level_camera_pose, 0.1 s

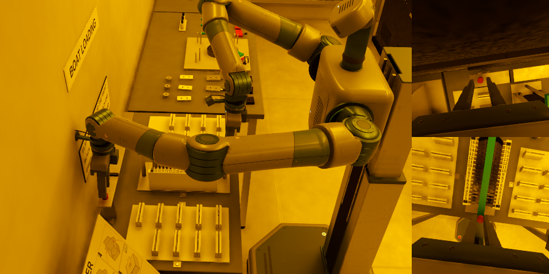R 94 1041 1220, -8 100 0, 3 0 100, 19. L -298 1047 1016, -9 100 0, 2 0 100, 36. Base. Camera 1191, 1 63 77, 100 -2 0
R524760555492600500503500600019 L425762504491600500502500600036 B500500500

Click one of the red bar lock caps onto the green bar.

R523762555492600500503500600000
